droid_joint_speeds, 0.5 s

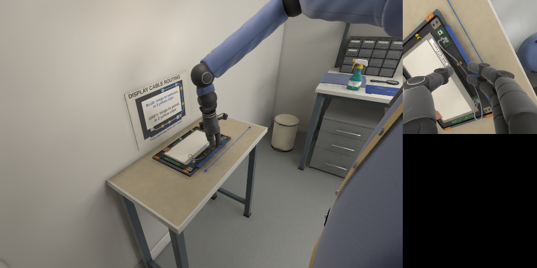R joints 97 36 -127 106 -66 -12 6, 724 -285 895, 9 -19 -98, -88 44 -17, 29, tips 0 -47 177, 15 4 174, -15 4 174. Torso joints 837. Base. Camera 164 330 1468, 61 -59 -52, -72 -70 -5

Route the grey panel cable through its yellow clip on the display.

[-0.08, 0.20, 0.15, -0.05, 0.11, 0.01, -0.86, 0.81, 0.000, 0.000, 0.000, 0.000, 0.000, 0.000, 0.000, 0.000, 0.000, 0.006, 0.000, 0.000, 0.000]
